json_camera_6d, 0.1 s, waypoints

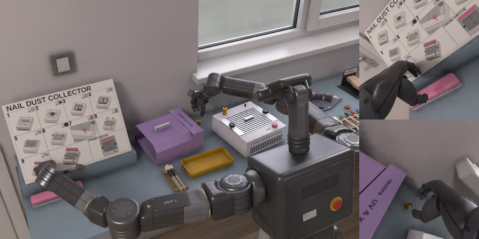R 89 -37 1833, 2 82 57, -43 -51 74, 35, tips 15 21 124, 24 72 125, 6 71 125, -10 41 66, -22 39 60. L -460 225 1471, -12 63 77, 42 73 -53, 58, tips 15 -10 124, 24 -83 125, 6 -83 125, -10 -40 66, -21 -39 59. Base. Camera 1099, -2 -82 -57
{"right": {"position": [0.089, -0.037, 1.833], "rotation": [-0.900, 0.260, -0.349, -0.435, -0.506, 0.745], "gripper": 0.035, "thumb": [0.015, 0.021, 0.124], "index": [0.024, 0.072, 0.125], "middle": [0.006, 0.071, 0.125], "ring": [-0.010, 0.041, 0.066], "little": [-0.022, 0.039, 0.060]}, "left": {"position": [-0.460, 0.225, 1.471], "rotation": [0.899, -0.261, 0.353, 0.422, 0.734, -0.532], "gripper": 0.058, "thumb": [0.015, -0.010, 0.124], "index": [0.024, -0.083, 0.125], "middle": [0.006, -0.083, 0.125], "ring": [-0.010, -0.040, 0.066], "little": [-0.021, -0.039, 0.059]}, "base": [0.000, 0.000, 0.000]}

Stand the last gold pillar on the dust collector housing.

{"right": {"position": [0.089, -0.028, 1.839], "rotation": [-0.900, 0.259, -0.352, -0.436, -0.505, 0.745], "gripper": 0.035, "thumb": [0.015, 0.021, 0.124], "index": [0.023, 0.071, 0.125], "middle": [0.005, 0.072, 0.125], "ring": [-0.010, 0.041, 0.066], "little": [-0.021, 0.039, 0.060]}, "left": {"position": [-0.460, 0.225, 1.472], "rotation": [0.898, -0.261, 0.353, 0.423, 0.731, -0.536], "gripper": 0.058, "thumb": [0.015, -0.010, 0.124], "index": [0.024, -0.083, 0.125], "middle": [0.006, -0.083, 0.125], "ring": [-0.010, -0.040, 0.066], "little": [-0.022, -0.039, 0.060]}, "base": [-0.001, -0.001, 0.000]}
